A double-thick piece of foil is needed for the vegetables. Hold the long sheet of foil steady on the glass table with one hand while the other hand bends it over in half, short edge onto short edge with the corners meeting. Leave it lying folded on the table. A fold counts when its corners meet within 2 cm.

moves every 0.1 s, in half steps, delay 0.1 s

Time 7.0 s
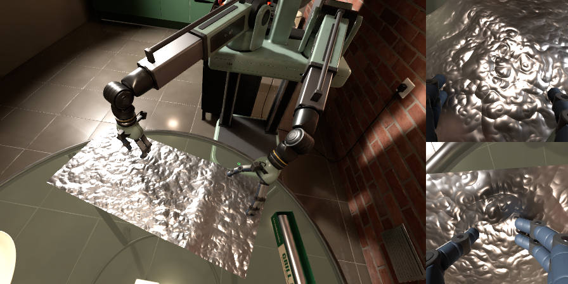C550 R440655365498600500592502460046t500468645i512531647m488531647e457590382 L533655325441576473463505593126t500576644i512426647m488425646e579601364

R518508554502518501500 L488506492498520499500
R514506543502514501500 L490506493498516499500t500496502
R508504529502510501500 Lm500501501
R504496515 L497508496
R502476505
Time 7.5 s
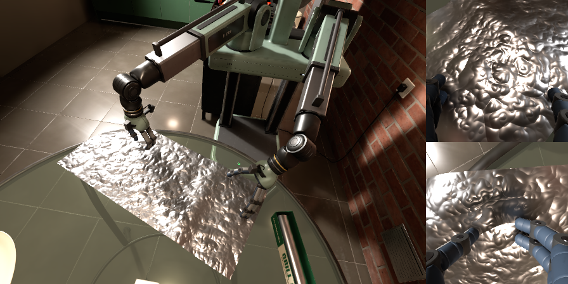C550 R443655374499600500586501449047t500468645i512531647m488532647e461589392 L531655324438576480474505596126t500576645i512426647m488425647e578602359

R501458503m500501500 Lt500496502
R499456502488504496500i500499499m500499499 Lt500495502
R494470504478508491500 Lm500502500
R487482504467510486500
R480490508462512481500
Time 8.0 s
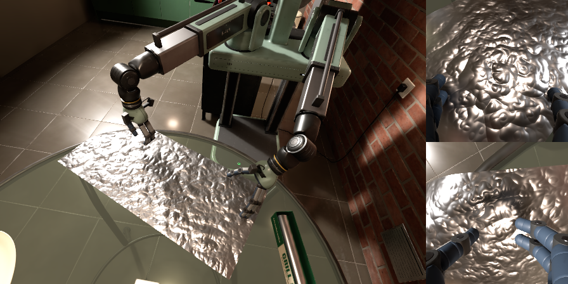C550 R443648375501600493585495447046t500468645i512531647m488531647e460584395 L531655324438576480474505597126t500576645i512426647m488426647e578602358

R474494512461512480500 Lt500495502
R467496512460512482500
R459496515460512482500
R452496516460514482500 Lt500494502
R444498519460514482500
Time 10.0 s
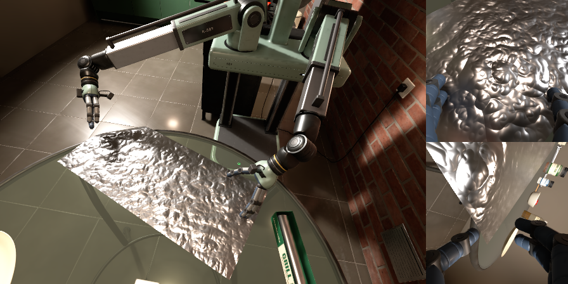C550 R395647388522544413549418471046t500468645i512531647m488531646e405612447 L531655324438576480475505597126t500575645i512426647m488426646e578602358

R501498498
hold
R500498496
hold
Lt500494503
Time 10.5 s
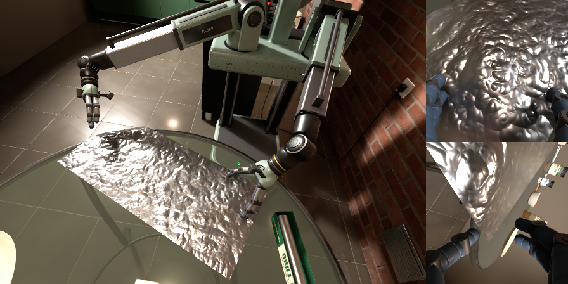C550 R395647388522544413549418471046t500468645i512531647m488531646e405612447 L531655324438576480475504597126t500575645i512426647m488426646e578602358

hold
Lm500504502
hold
R501500498
R502512496
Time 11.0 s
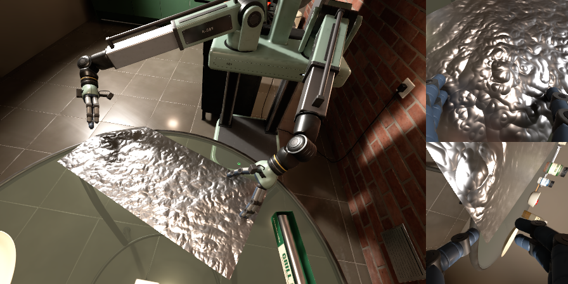C550 R395647388522544413549418471046t500468645i512531647m488531646e404612446 L531655324438576480474505597126t500575646i512426647m488426647e578602358

R502532496
R500550496 Lt500495502
R499562493
R503558490
R510546489
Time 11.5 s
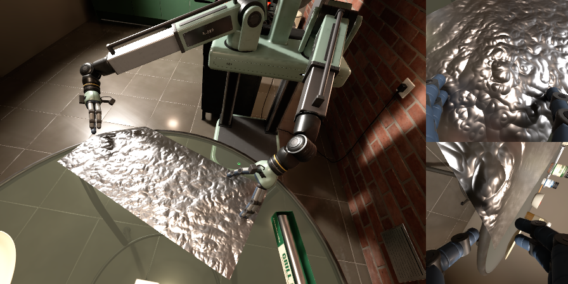C550 R394655387522544413549418471046t500468645i512531647m488531646e404618446 L531655324438576480474505597126t500575646i512426647m488426647e578602358

R520530488 Lt500495501
R526514484
R530502481
R531494482 Lm500504501
R526490484
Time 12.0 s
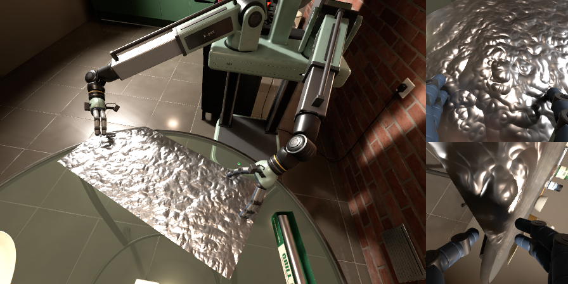C550 R399660384522544413550418471046t500468645i512531647m488531646e407624444 L531655324438576480474505597126t500575645i512426647m488426647e578602358

hold
hold
hold
hold
R500496500501500503500t500504500i500495500m500495500
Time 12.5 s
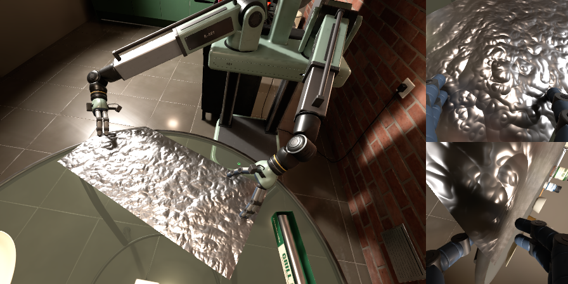C550 R401659383522544413549418471046t500468645i512531647m488531646e410623442 L531655324438576480474505597126t500575645i512426647m488426646e578602358

R500494500
R500492500503500504500t500504500i500495500 Lt500495503
R500492500503500504500t500504500i500495500m500495500
R498492499502500505500t500504500i500495500m500496500
R498492499502500505500t500504500i500495500m500496500
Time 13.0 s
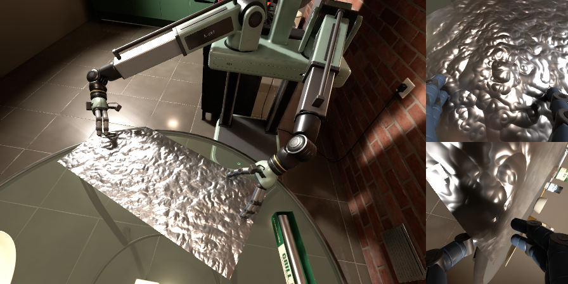C550 R401658383521545413551419470035t500473645i512525647m488525646e411621442 L531655324438576480474505597126t500575646i512426647m488426646e578602358

R498490499502500505500t500499500i500495500m500496500
R500490500504500504500t500499500i500495500m500496500
R500490500504500504500i500495500m500496500 Lm500503501
R500492500504500504500i500495500m500496500 Lt500495501
R497492501i500495500m500496500
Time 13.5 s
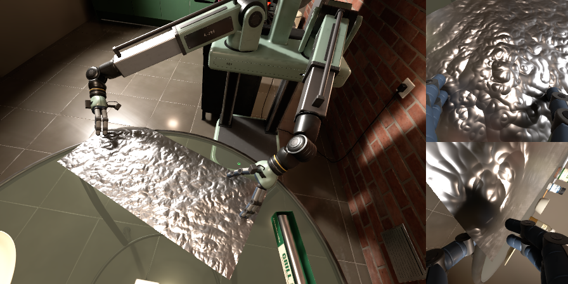C550 R401657383519548414554422468029t500473645i512518647m488519646e411619442 L531655324438576480475504597126t500575646i512426647m488426646e578602358

R497492501502500505500i500495500m500496500 Lm500503502
R497492501502500505500i500495500m500496500
R500492500502500505500i500495500m500496500
R500492500503500504500i500495500m500496500
R500492500503500504500i500495500m500501500
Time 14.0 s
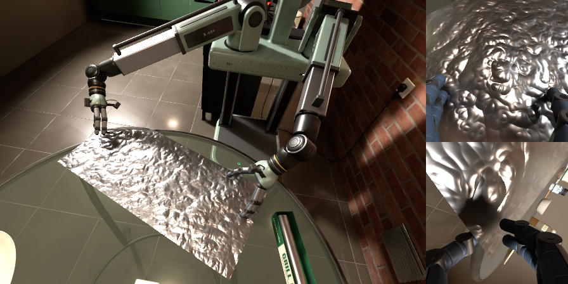C550 R400655384518550415557424467022t500473645i512510647m488513646e412616442 L531655324438576480474505597126t500575645i512426647m488426647e578602358

R500494500503500504500i500495500 Lt500496502
Ri500495500 Lm500503501
Ri500495500
R501494498i500495500
R504480496504500509500t500501500i500499499m500499500
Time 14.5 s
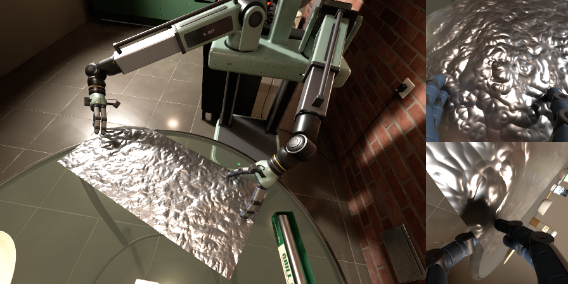C550 R400655384517551416558426466019t500473645i512504647m488515646e412615442 L531655324438576480474505597126t500575646i512426647m488426647e578602358

R507464495510500516500t500505499i500498498m500496499
R511452492513500522500t500507498i500497497m500495498 Lm500503500
R513450493515500523500i500497499
R510462494511500519500t500504499i500497499m500497499
Ri500498500
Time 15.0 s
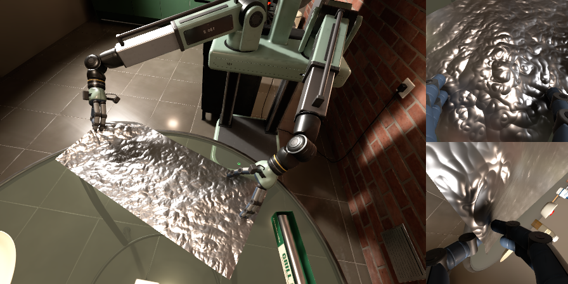C550 R401647383510559420566436461009t500479644i512500645m488511645e417606439 L531655324438576480474505597126t500575646i512426647m488426646e578602358

Rt500502500m500498500
Ri500498500
Rt500502500m500498500
Ri500498500 Lt500496501m500502502
Rt500502500m500498500
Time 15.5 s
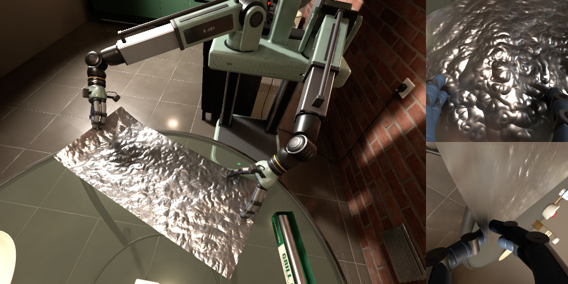C550 R402646383508560421568439460004t500482644i512498645m488508645e420602439 L531655324438576480475504597126t500575646i512426647m488426646e578602358

Ri500498500m500498500
Rt500502500
Ri500498500m500498500
Rt500502500
Rm500498500
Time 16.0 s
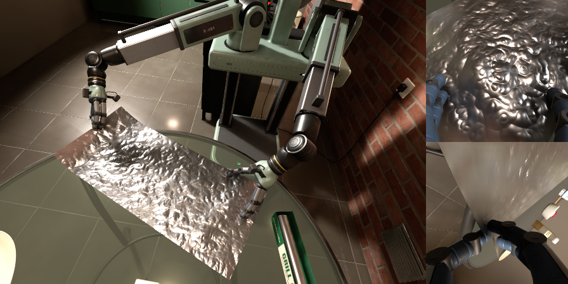C550 R402646383508560421568439461000t500484644i512496645m488506645e420602439 L531655324438576480474505597126t500575645i512426647m488426647e578602358

hold
Rt500502500
Rm500499500 Lt500496502
Rm500499500
Rt500502499 Lt500495502m500503500
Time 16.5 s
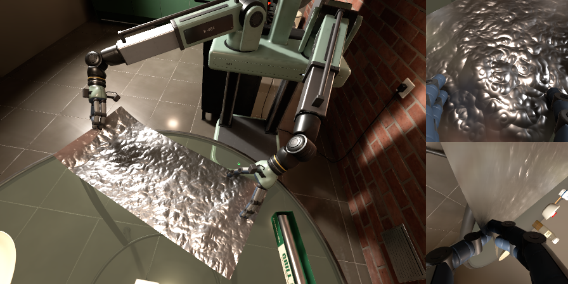C550 R402646383508560421568438461000t500485644i512496645m488504645e420603439 L531655324438576480474505597126t500575645i512426647m488426647e578602358

Rm500499500 Lt500495502
Rm500499500
hold
hold
Lt500494502m500502501
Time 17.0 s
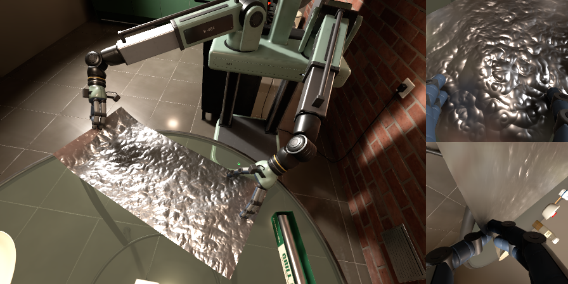C550 R402646383508560421568438461000t500485644i512496645m488503645e420603439 L531655324438576480475504597126t500575645i512426647m488426646e578602358

hold
Lt500494503m500502502
hold
hold
Lm500503501
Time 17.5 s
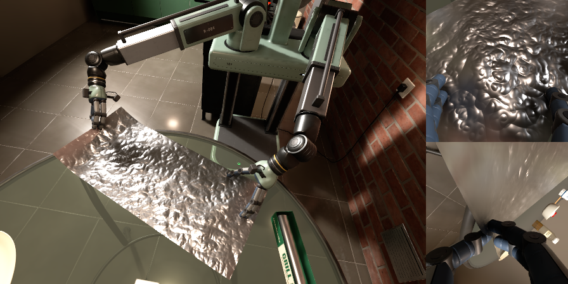C550 R402646383508560421568438461000t500485644i512496645m488503645e420603439 L531655324438576480475504597126t500574646i512426647m488426647e578602358

hold
hold
Lt500495501
Lt500496501
R507482495505502503500
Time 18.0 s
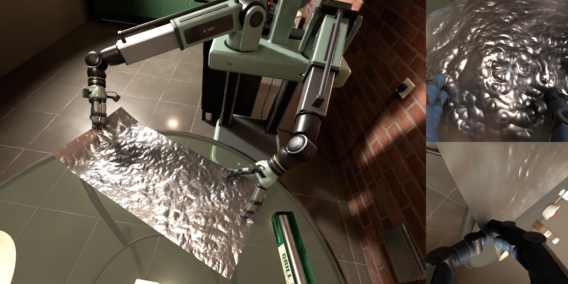C550 R402646383508560421568438461000t500485644i512496645m488503645e420603439 L531655324438576480475504597126t500575646i512426647m488426647e578602358

R523444485514508512500
R542406474521514520500
R557384466524518523500 Lt500496501
R567380460523520521500
R574386455520520519500
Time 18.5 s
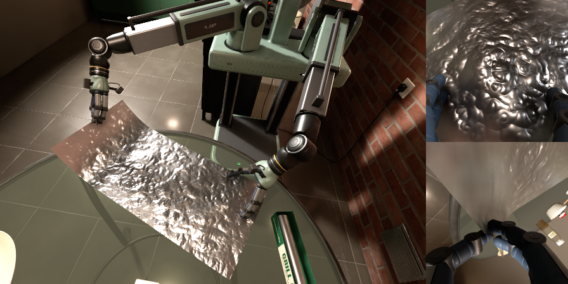C550 R408632379496569428570451449000t500485644i512496645m488503645e431588434 L531655324438576480474505597126t500575645i512426647m488426647e578602358

R581392451515518514500 Lt500496502
R590400447512516513500
R595408445509516509500
R599416440506514505500
R603424438504514504500
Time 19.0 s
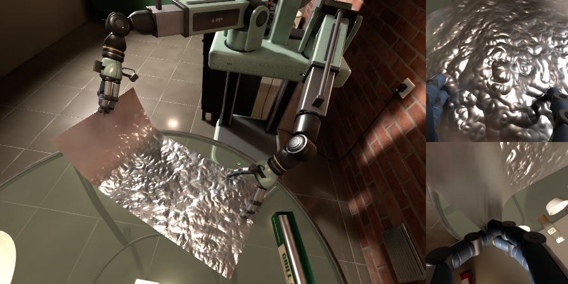C550 R425611369480575437567464435000t500485644i512496645m488503645e456567423 L531655324438576480474505597126t500575646i512426647m488426647e578602358

R609438434504512504500
R615450432504508504500
R617460431504504506500
R618468430504502506500
R619476428504500506500
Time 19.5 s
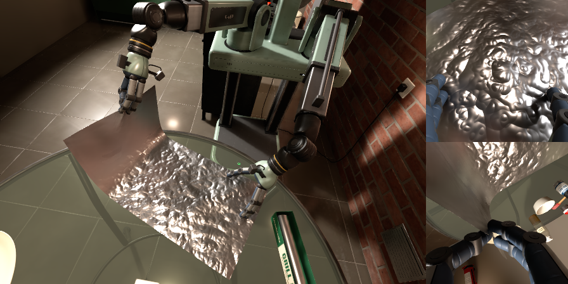C550 R451598354473576442564469430000t500485644i512496645m488503645e483556409 L531655324438576480474505597126t500575646i512426647m488426647e578602358

R618484430 Lm500502500
R614492434
R608500436
R602510439
R599516440 Lt500497501m500502501
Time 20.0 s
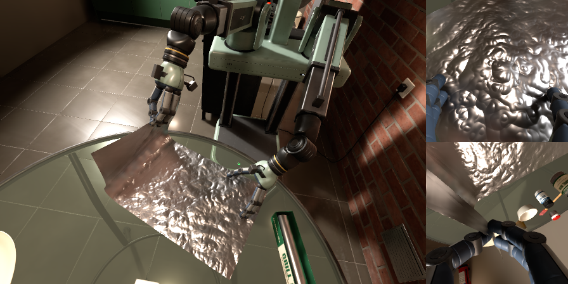C550 R472597342471577443564471429000t500485644i512496645m488503645e499554400 L531655324438576480475504597126t500575646i512426647m488426646e578602358

R599522440
R587524447
R557518466
hold
R509502496 Lm500501501
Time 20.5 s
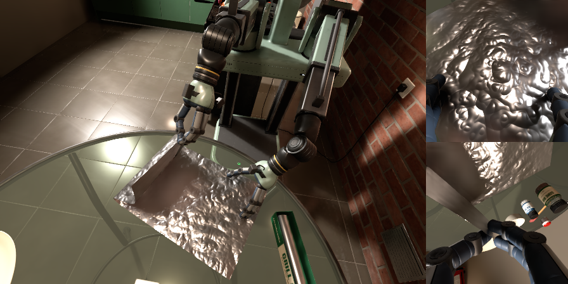C550 R489601332471577442564471429000t500485644i512496645m488503645e513557391 L531655324438576480474505597126t500575645i512426647m488426646e578602358

hold
hold
Lt500496501m500502501
Lt500496502
hold
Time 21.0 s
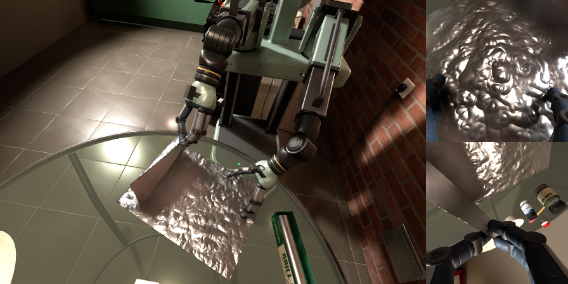C550 R490601332472577442565471429000t500485644i512496645m488503645e514558391 L531655324438576480474505597126t500575645i512426647m488426647e578602358

R498500499
hold
hold
R500500500
hold
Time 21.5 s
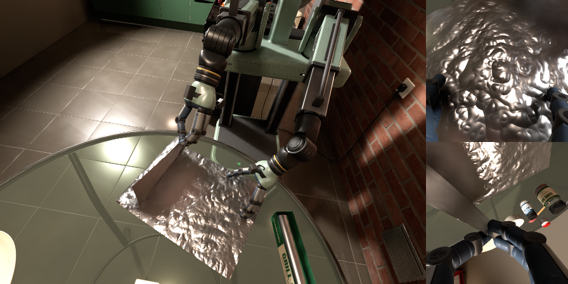C550 R490601332472577442565471429000t500485644i512496645m488503645e514558391 L531655324438576480474505597126t500575646i512426647m488426647e578602358

hold
hold
Lt500497501m500501501
hold
hold
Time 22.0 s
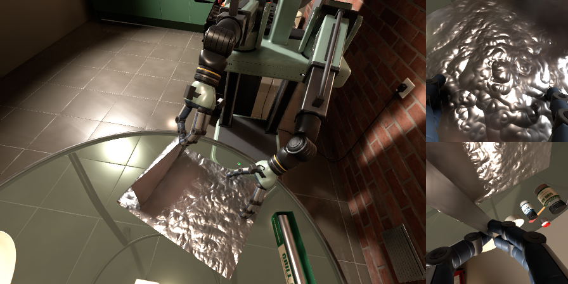C550 R490601332472577442565471429000t500485644i512496645m488503645e514558391 L531655324438576480474505597126t500575646i512426647m488426647e578602358

hold
hold
hold
Lt500498501m500502500
hold
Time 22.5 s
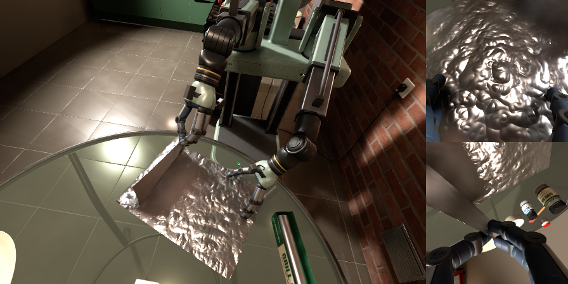C550 R490601332472577442565471429000t500485644i512496645m488503645e514558391 L531655324438576480474505597126t500575646i512426647m488426647e578602358

hold
hold
hold
hold
hold
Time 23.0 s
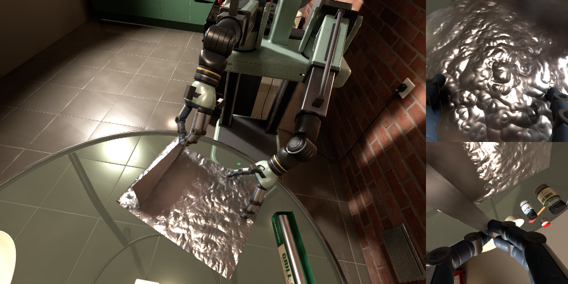C550 R490601332472577442565471429000t500485644i512496645m488503645e514558391 L531655324438576480474505597126t500575646i512426647m488426646e578602358

Lt500498500
R516502490501500503500
R545506473502498505500
R571510457504496506500
R583516450505496507500
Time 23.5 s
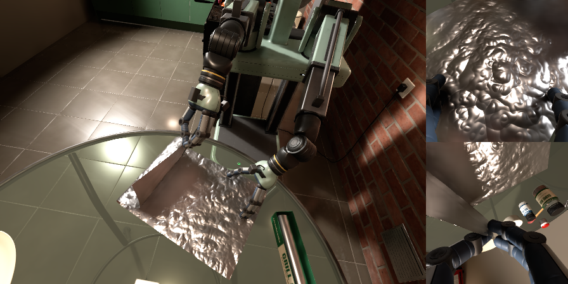C550 R495602329471576443566473430000t500485644i512496645m488503645e519558388 L531655324438576480474505597126t500576645i512426647m488426646e578602358

R583520450505496507500
R577522454504496509500 Lt500497502
R571522457504496509500
R565524459505496507500
R562528462505496507500
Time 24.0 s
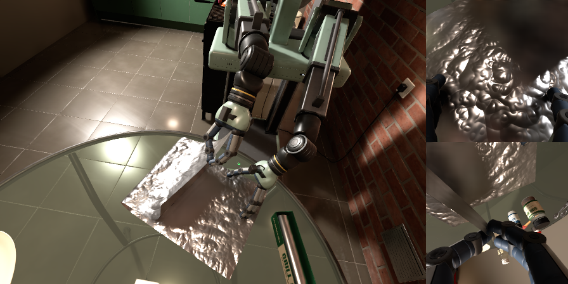C550 R510606320468577445569479431000t500485644i512496645m488503645e530561380 L531655324438576480474505597126t500575645i512426647m488426646e578602358

R559530463504496506500 Lt500497501
R548526471504498506500
R531518482
hold
R504502497
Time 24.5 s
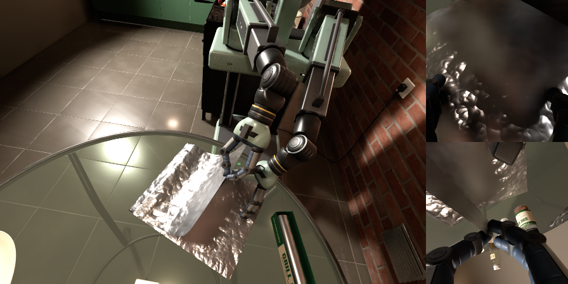C550 R520611314465577446571484431000t500485644i512496645m488503645e540565372 L531655324438576480474505597126t500575645i512426647m488426646e578602358

hold
hold
Lm500502501
hold
Lt500496501
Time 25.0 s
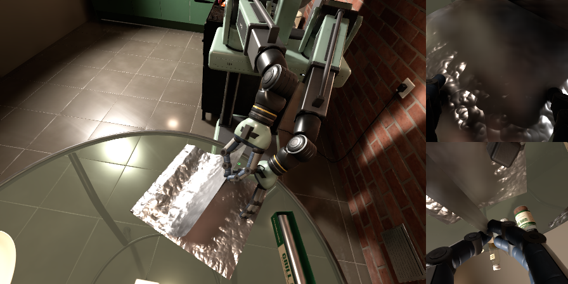C550 R520612314465577446571484431000t500485644i512496645m488503645e540566372 L531655324438576480474505597126t500575645i512426647m488426646e578602358

hold
hold
Lt500496502
Lt500495502
hold
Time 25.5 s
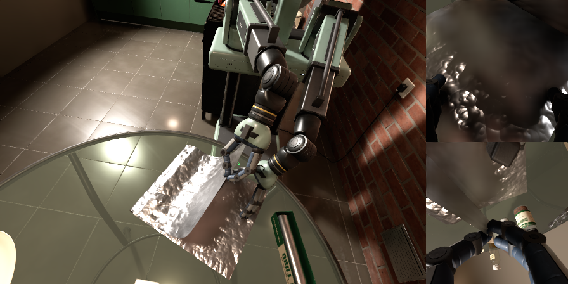C550 R520612314465577446571484431000t500485644i512496645m488503645e540566372 L531655324438576480474505597126t500575645i512426647m488426646e578602358

Lt500495502
Lt500494503m500502502
hold
hold
hold
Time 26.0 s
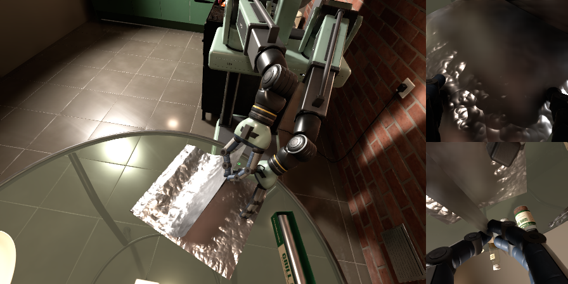C550 R520611314465577446571484431000t500485644i512496645m488503645e540566372 L531655324438576480474505597126t500575646i512426647m488425647e578602358

hold
Lm500503500
hold
Lt500496501
hold
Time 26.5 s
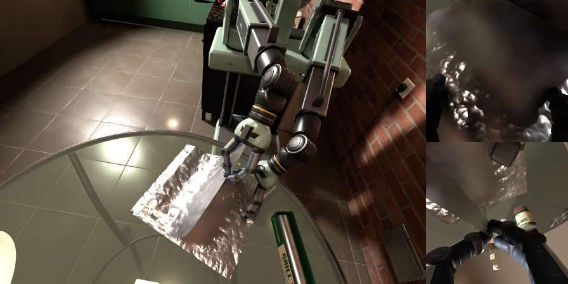C550 R520612314465577446571484431000t500485644i512496645m488503645e540566372 L531655324438576480474504597126t500575646i512426647m488426647e578602358

hold
hold
hold
Lt500496502
hold
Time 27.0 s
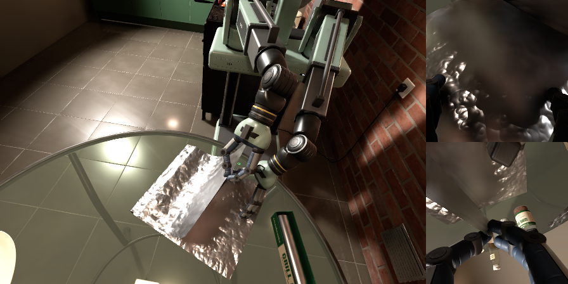C550 R520611314465577446571484431000t500485644i512496645m488503645e540566372 L531655324438576480474505597126t500575645i512426647m488426646e578602358

hold
hold
Lt500496501
hold
hold
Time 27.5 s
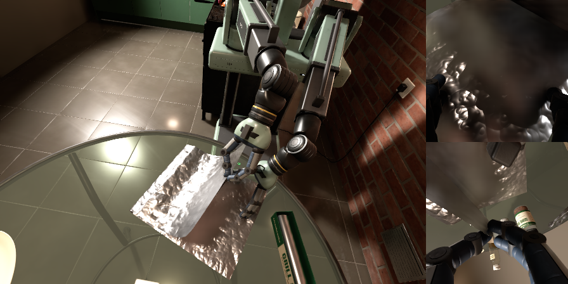C550 R520612314465577446571484431000t500485644i512496645m488503645e540566372 L531655324438576480474505597126t500575646i512426647m488426647e578602358

hold
Lt500496502
hold
hold
hold
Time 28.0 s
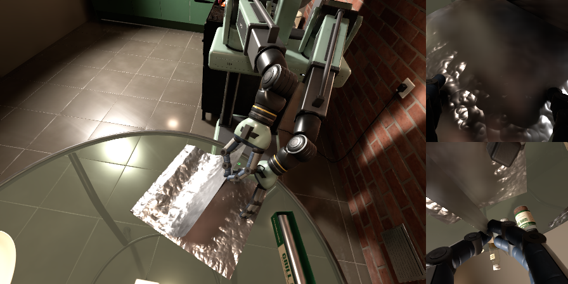C550 R520612314465577446571484431000t500485644i512496645m488503645e540566372 L531655324438576480474505597126t500575646i512426647m488426647e578602358

hold
hold
hold
hold
R511492492501498503500 Lt500497501
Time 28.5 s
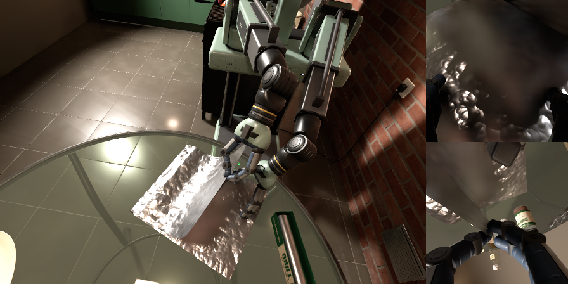C550 R520612314465577446571484431000t500485644i512496645m488503645e540566372 L531655324438576480474505597126t500575646i512426647m488426647e578602358

R519484485502496505500
R525478481504494506500
R526480484
R520486488 Lm500502501
R511496492502498501500
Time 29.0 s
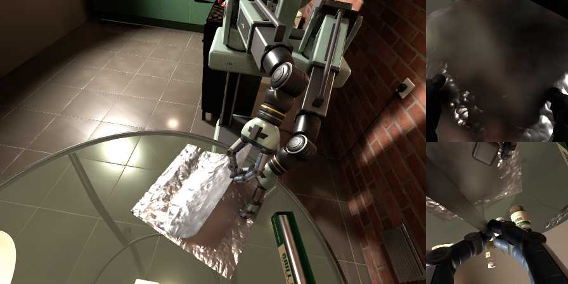C550 R524608312464576446573487433000t500485644i512496645m488503645e544563370 L531655324438576480474505597126t500575645i512426647m488426647e578602358

R501514498503498504500
R494532504504496506500
R487546507504496506500
R485550508503496504500
R487538507
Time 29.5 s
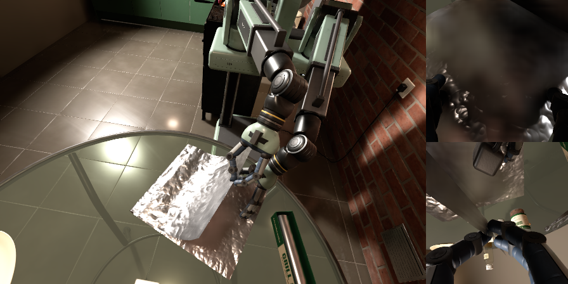C550 R523613312463576447575490434000t500485644i512496645m488503645e545566369 L531655324438576480474505597126t500575645i512426647m488426647e578602358

hold
hold
hold
hold
hold
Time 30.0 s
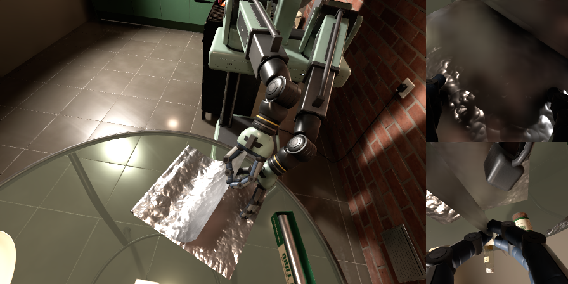C550 R522617313463577447575491435000t500485644i512496645m488503645e543570370 L531655324438576480474505597126t500575645i512426647m488426647e578602358

hold
hold
hold
hold
hold
